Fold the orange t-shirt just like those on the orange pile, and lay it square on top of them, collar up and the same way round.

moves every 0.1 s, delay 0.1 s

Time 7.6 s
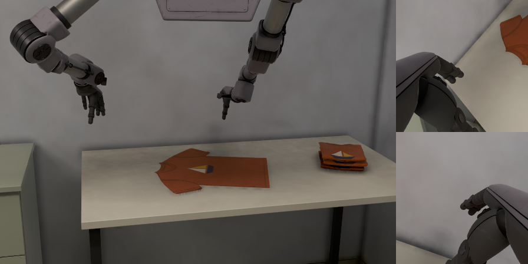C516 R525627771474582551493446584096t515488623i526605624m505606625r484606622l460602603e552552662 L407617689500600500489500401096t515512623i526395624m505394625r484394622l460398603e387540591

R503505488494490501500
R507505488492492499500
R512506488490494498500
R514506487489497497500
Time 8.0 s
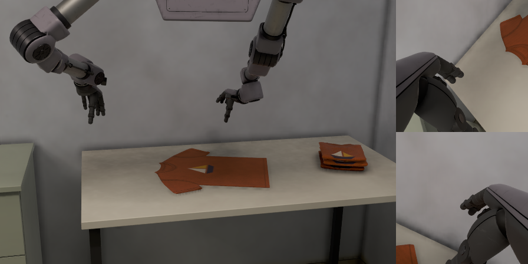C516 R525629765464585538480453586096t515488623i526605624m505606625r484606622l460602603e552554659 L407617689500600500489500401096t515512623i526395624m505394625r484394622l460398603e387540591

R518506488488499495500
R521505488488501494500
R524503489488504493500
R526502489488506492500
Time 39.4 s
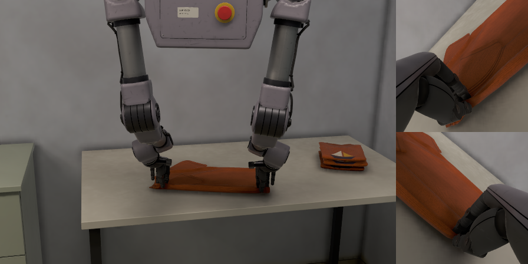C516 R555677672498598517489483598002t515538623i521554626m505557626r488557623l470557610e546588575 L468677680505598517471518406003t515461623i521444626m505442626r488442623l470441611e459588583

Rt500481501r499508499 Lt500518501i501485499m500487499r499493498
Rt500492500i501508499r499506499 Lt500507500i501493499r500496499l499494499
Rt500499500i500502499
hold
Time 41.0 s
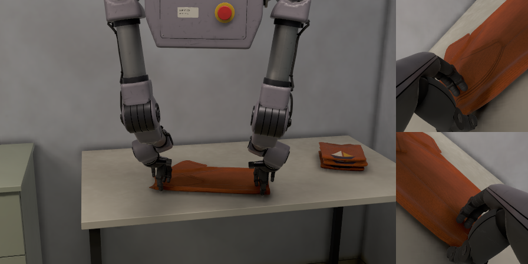C516 R555677672498598517489483598040t515519624i523574625m505574625r487574621l466575609e546588575 L468677680505598517471518406041t515481625i523426625m505425625r487426622l466425609e459588583

R500485499498499499500 L500485499498501501500
R499482499498500500500 L500482499
R499480500498500500500 L500480500498500501500
R500479501498499500500 L500479500498500501500
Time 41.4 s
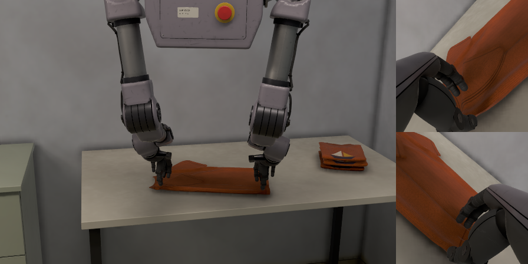C516 R555671671498599515488485598040t515519624i523574625m505574625r487574621l466575609e544587572 L468671679505599514470515406041t515481625i523426625m505425625r487426622l466425609e460587580

R500478503498499500500 L501478502498501501500
R500477504 L502478503
R500477505499499500500 L501482504499501500500
R501479506498499499500 L501491503
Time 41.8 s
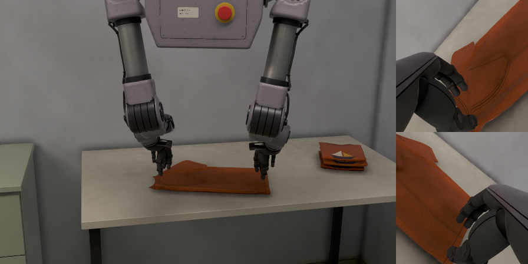C516 R555661672498599513487487598040t515519624i523574625m505574625r487574621l466575609e542586570 L468662680503599512469512406041t515481625i523426625m505425625r487426622l466425609e463586578

R501486505
hold
hold
hold
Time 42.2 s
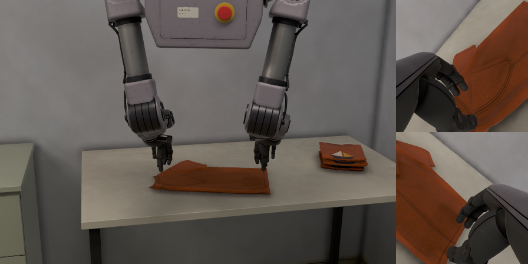C516 R555655674499599511486489598040t515519624i523574625m505574625r487574621l466575609e541586571 L468659681504599511469512406041t515481625i523426625m505425625r487426622l466425609e463586578

B501500500
B509498500
B523494500
L501499503 B539490500
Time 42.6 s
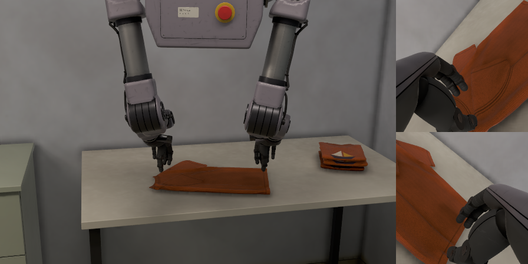C516 R555656675499599511486489598040t515519624i523574625m505574625r487574621l466575609e541586572 L468660682503599511469512406041t515481625i523426625m505425625r487426622l466425609e463586579

B549487499
B552487499
B547488499
B536491500
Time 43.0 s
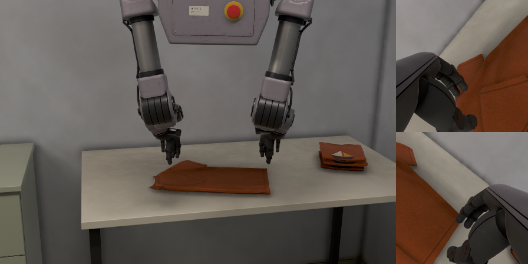C516 R563656695499599511486489598040t515519624i523574625m505574625r487574621l466575609e548586590 L476659702504599511469512406041t515481625i523426625m505425625r487426622l466425609e470586597

B518496500
hold
hold
hold
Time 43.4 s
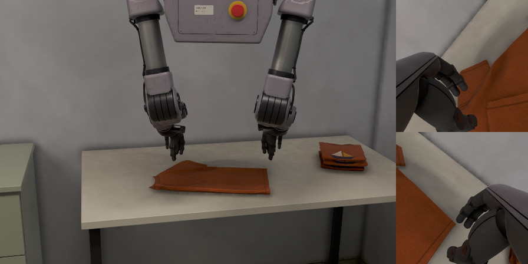C516 R565656702499599511486489598040t515519624i523574625m505574625r487574621l466575609e551586600 L478659709504599511469512406041t515481625i523426625m505425625r487426622l466425609e473586607

hold
hold
hold
R500502503t500503500i500499500m500498500r500498500l500498500 L502500506t500496500i500502500m500502500r500503500l501503500
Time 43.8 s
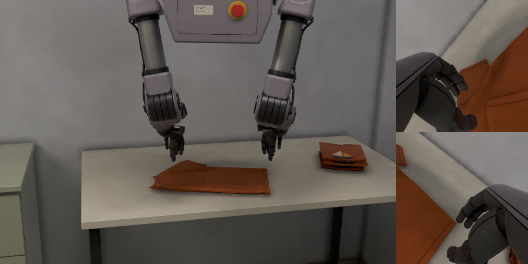C516 R565656702499599511486489598040t515519624i523574625m505574625r487574621l466575609e551586599 L478659709504599511469512406041t515481625i523426625m505425625r487426622l466425609e473586606

R499504506499500501500t500505500i500496500m500496500r500496500l501495500 L503500512499499499500t500495500i500504500m500505500r500505500l501505500
R499505510499501502500m500496500r500496500l501496500 L505500517499498498500t500495500i500504500
R499507510499501502500t500501500i500501500m500501500r500497500 L505501519499498498500t500496499i500501500m500500501
R499508511499500502500t500506499i500499500m500499500 L505502521498499498500t500490498i500504500m500501500
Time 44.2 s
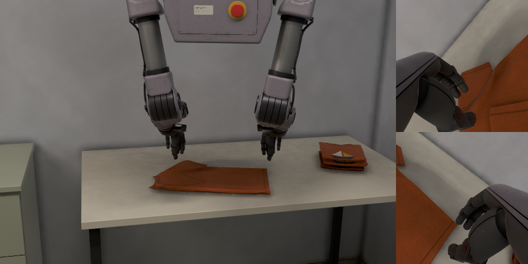C516 R564657705497599510487490599032t515524624i523571625m505571625r487571621l467571609e551587602 L480659714505599510471512405032t515476625i523429625m505430625r487430622l467429609e473587610

R499508512499500503500t500501500 L505502523498499499500t500499500i500499500
R499508514499501503500t500502500i500499500m500499500 L506502524498498498500t500497499i500502499m500502499
R499509513499501502500t500506499i500497500m500498500 L506503523498498498500t500505501i500499500m500501500
R498509514499501502500t500498500i500499500 L505504525498498499500i500501500
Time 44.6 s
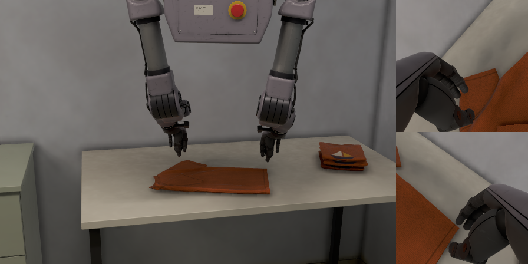C516 R564661710494599508488491599029t515526624i523570625m505571625r487570621l467571609e554588608 L482661724508599507473509404027t515472624i523431625m505430625r487431622l467430609e473588620

R498508514498501501500 L505504525498497500500
R498509514497501500500 L506506525498497501500
R497509514497501500500 L506508523498497501500
R497509514497501500500 L505509523498497502500
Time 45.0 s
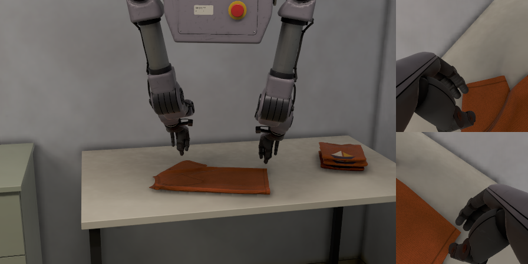C516 R563665716493600505490494599029t515524624i522569625m505569625r487570621l467571609e555588616 L484663734507600504477506403030t515476624i522431625m505430625r487431622l467430609e474587632

R498508513497501500500 L504510522498497502500
R499508511 L504510520498498502500
R499507511498501500500 L503510518498498501500
R499506509498501499500 L502509514498498501500
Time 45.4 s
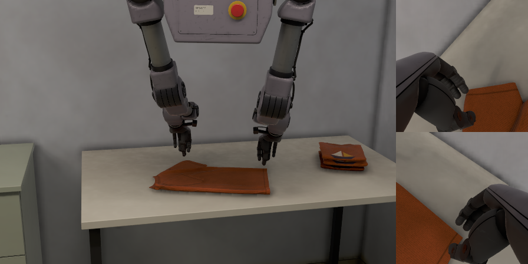C516 R562668721493600502491498600030t515524624i522569625m505569625r487570621l467571609e555588624 L486667743505600502480502402030t515476624i522431625m505430625r487431622l467430609e476585645

R499504508498500499500 L501508512498498501500
R499503504499500500500 L501505507
hold
hold
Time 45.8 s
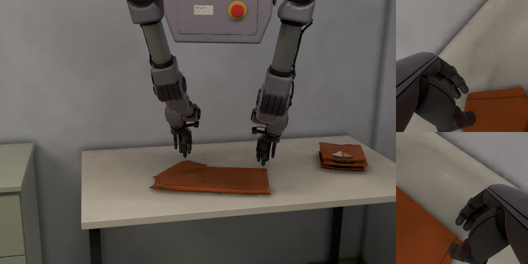C516 R562670724493600500492500600030t515524624i522569625m505569625r487570621l467571609e556587629 L487670747504600499482500402030t515476624i522431625m505431625r487431622l467430609e476582654

hold
hold
hold
R499503499500500499500 L500503500500500501500
R499506499 L501506500
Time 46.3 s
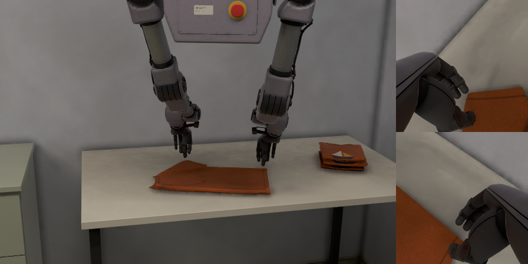C516 R562670724493600500492500600030t515524624i522569625m505569625r487570621l467571609e556587629 L487670747504600499482500402030t515476624i522431625m505431625r487431622l467430609e476582654

R499509499500500499500 L501509500500500501500
R500510499500500498500 L501511500501500501500
R499511498500500497500 L501511500501500502500
R498510499 L501510499
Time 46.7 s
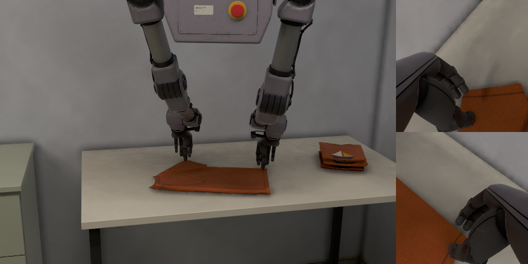C516 R562674723496600499492500600030t515524624i522569625m505569625r487570621l467571609e556587630 L487674747502600500482500402030t515476624i522431625m505431625r487431622l467430609e476581657

R499509499501500498500 L501509499500500501500
R500507499 L501507500
R500504499500500499500
L500501500
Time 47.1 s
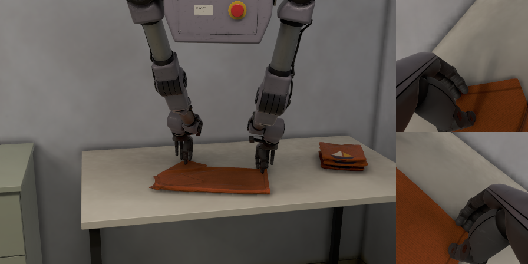C516 R561678722498600500492500600030t515524624i522569625m505569625r487570621l467571609e555587631 L487678747500600500482500402030t515476624i522431625m505431625r487431622l467430609e476579661

hold
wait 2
R500501500
R500502500 L500502500
R500502500 L500503500
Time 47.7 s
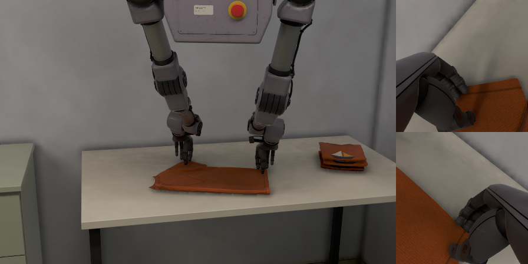C516 R561678722498600500492500600030t515524624i522569625m505569625r487570621l467571609e555587632 L487678747500600500482500402030t515476624i522431625m505431625r487431622l467430609e476579661

R500503500 L500503500
R500504500 L500504500
R500504500 L500503500
R500502500 L500503500
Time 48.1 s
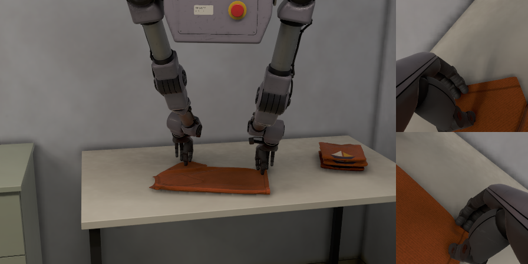C516 R561679722498600500492500600030t515524624i522569625m505569625r487570621l467571609e555587632 L487679747500600500482500402030t515476624i522431625m505431625r487431622l467430609e476578663

R500503499
Rt500503500r500498500l501497500 L499503498t500499500i500499501
Rt501507499i500498500m500499500r500495500l501495500
Rt500508499i500497500 L499502497t500497500i500498501
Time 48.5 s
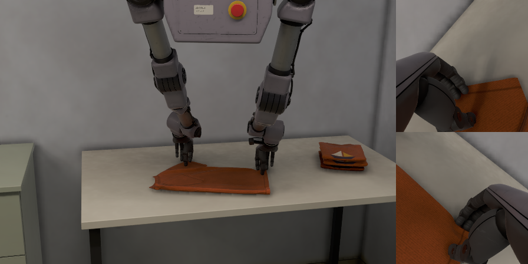C516 R561679723498600500492500600030t515523624i522569625m505569625r487569621l467570609e556586633 L488679747500600500482500402031t515478625i522432625m505431625r487431622l467430609e475577665

Rm500498500 L499502497i500497501
Rr500498500l500498500
Rt500502500r500498500l500498500 Li500496501m500498501
Rt500500501r500498500l501498500 Lt501497500
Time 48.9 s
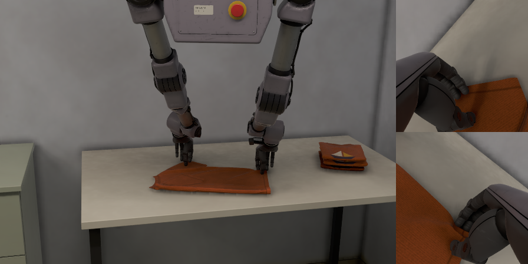C516 R561680723498600500492500600022t515529623i522567625m505567625r488564621l468565609e556586633 L488679747500600500482500402030t515477625i522432625m505431625r487431622l467430609e475577665

Rt500499500r500498500
Rm500499500l500498500 Lt501497499i500495500
Rt501504499i500498500m500498500 L499502497t500495499i500502500m500502500r500503500l500502500
R500502497t501514497i499493499m500495499r500499500 L499501497t500494500i500505500m500505500r501506500l501505500
R500502496t503524492i499487496m500493498 L499501496t500496500i500504500
R500502495t503526490i499486495m500492497r500498500l500499500 Lt500496500i499506500m500505500r501506500l501505500
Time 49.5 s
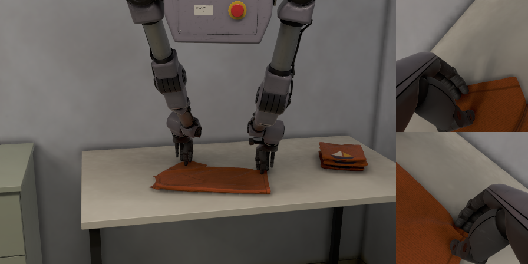C516 R562680722498600500492500600017t515532623i522564625m505565625r488562621l469562609e556587633 L488679747500600500482500402025t515472624i522433626m505433625r487433622l467431609e475578664

R500502496t502519492i499489496m500493498r500497500l501497500 Lt500496500i499505500m500505500r501506500l501504500
R501502496 L499502497i500505500m500505500r501506500l501504500
R500503496i499489497m500494499r500497500 L499503496t500496500i499506500m500505500r501506500l501504500
R500504494t502517492i499487496m500494498l500498500 Lt500495500i499506500m500505500r501506499l501504500
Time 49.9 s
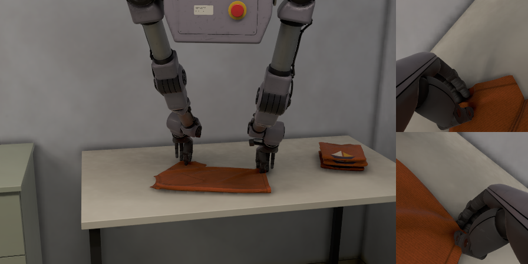C516 R562680721498600500492500600001t516544620i522560624m505560624r488559621l469560609e556587631 L487679747500600500482500402014t515468624i522439626m505439625r488441622l469437609e475578663

R500504493m500493498r500497500l500498500 L499503496t500495500i499506500m500505500r501506499l501504500
R500504493t502518492i499486495l501498500 Lt500495500i499507500m500505500r501506500l501504500
R500504493m500493498l500498500 Lt500494500i499507500m500505500l501505500
Rt502518491i499485495r500499500 Lt500494500i499507499m500505500r500505500l501505500
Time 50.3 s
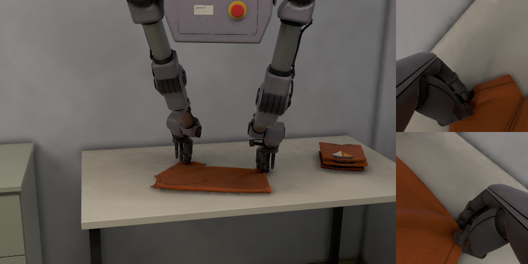C516 R562680721498600501492499600000t517544621i522560624m505559624r488556621l470558609e555587630 L487679747500600501482501402004t515464625i521445626m505445625r489448622l470442609e475578663

Rt502519491i499484495m500492497r500499500l500498500 Lt500493499i499506498m500506499l501505500
Lt500498499m500506499l501505500
R500505495r500499500 Lt501488496i499507497m500503498l501505500
Rt502520490i499484494m500492497r500498500l500499500 Lt502476491i499513495m500505497
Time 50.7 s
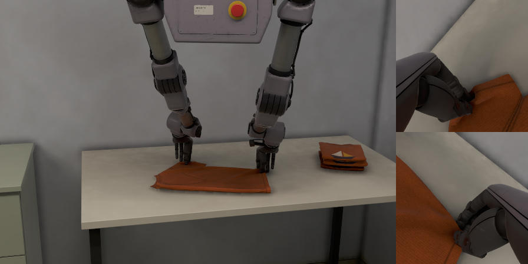C516 R562680720498600501492499600000t516544621i522560625m505558624r489555621l470556609e555587630 L488679747500600501482501402000t515463626i521449626m505449626r489453622l471448609e475578663

Lt504465484i499518492m500507495
Rl500499500 Lt505464483i498519491
Rm500492497
R500504494t502521490i499484494 L499502496m500508496
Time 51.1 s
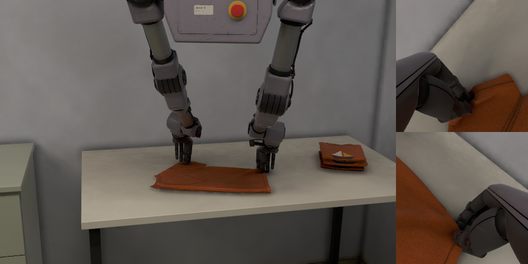C516 R562680720498600501492499600000t516544621i522559625m505558625r489553621l470555609e555587630 L487679747500600500482500402000t515462625i521448626m505450625r489453621l472452609e475578663

R500503494499500500500 L498498496501500500500
R500501495501500501500i499483494m500491497 L498494496502500499500
R500498495502500502500r500499500l500499500 L499490496503501497500
R500496497502500502500t502522489m500491496 L499487497504501497500
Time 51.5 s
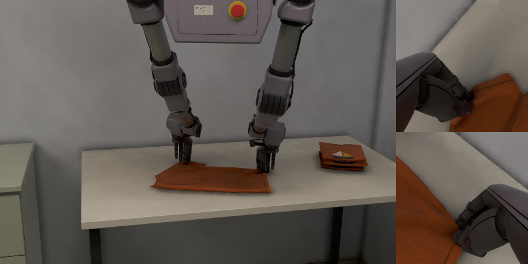C516 R562680720498600502492498600000t516544622i522559625m505558625r489553621l470555609e555587629 L487678746501600502483502402000t515461625i521447626m505449625r489453621l472452609e476580659

R500494499503500502500i499483493m500491496l500498500 L499486497504501497500
R500493499503500502500r500499500 L499486497504501497500
R500493498504500502500 L499485496504502497500
R500493498505500502500 L498486493504502497500
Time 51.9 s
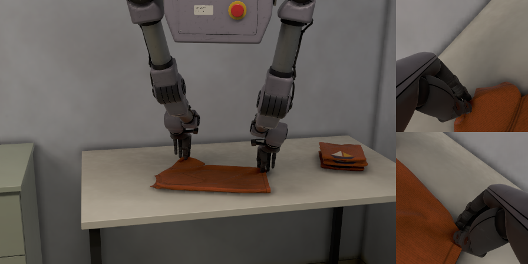C516 R562677719495600506492494599000t516543622i521559625m505557625r489552621l471553609e556588625 L487672745506600507481508402000t515461625i521447626m505449625r489453621l472452609e475584650

R500494497505500502500m500491496 L498487491504502497500
R500494496505499502500 L498489490504501497500
R500494496505499502500 L498490490504501498500
R500495495504500502500 L498492489504501498500
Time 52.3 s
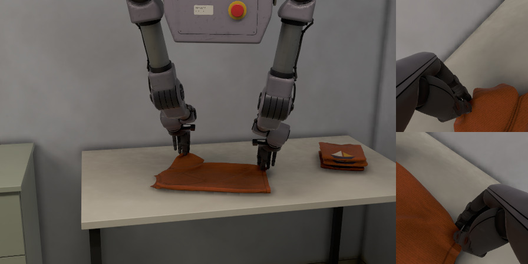C516 R562674718492599513492486599000t516544622i521559625m505557625r489552621l471553609e556588620 L486667742510599513479515403000t515461625i521447626m505449625r489453621l472452609e474586641

R500496496503500502500 L499493489503502498500
R500497498503500501500 L499494492503501499500
hold
L500500499
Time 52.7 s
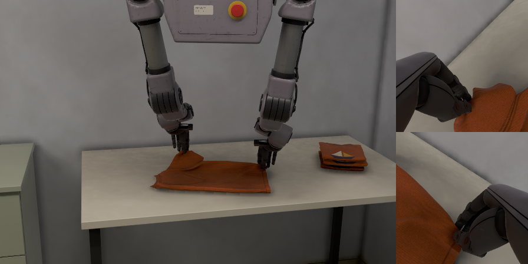C516 R561673716490598518492481598000t516544622i521559625m505557625r489552621l471552609e556589617 L486663738513598518478520405000t515460625i521447626m505449625r489453621l472452609e473588633

R500500500
hold
hold
hold
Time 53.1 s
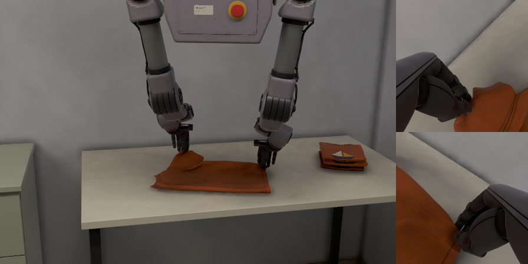C516 R561672716490598519492481598000t516544622i521559625m505557625r489552621l471552609e556589616 L486663737513598518478521405000t515460625i521447626m505449625r489453621l472452609e473588633

R500499499501500500500 L500496498500501499500
R500498498502500501500 L499492496501501499500
R500498497502500501500 L499489493502501499500
R500498497503500500500 L499489492502501498500
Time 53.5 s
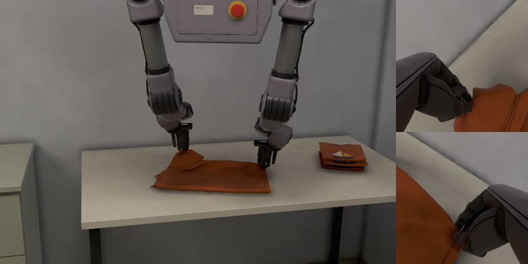C516 R561672716489597520492479597000t516544622i521559625m505557625r489552621l471552609e557589615 L485661737513597519477521405000t515460625i521447626m505449625r489453621l472452609e473588631

R500497498503500500500 L499488492502501498500
R499497497503500501500 L499489490502501498500
R500498496504500501500 L500489489502501498500
R500499495504501500500 L499491487502501498500
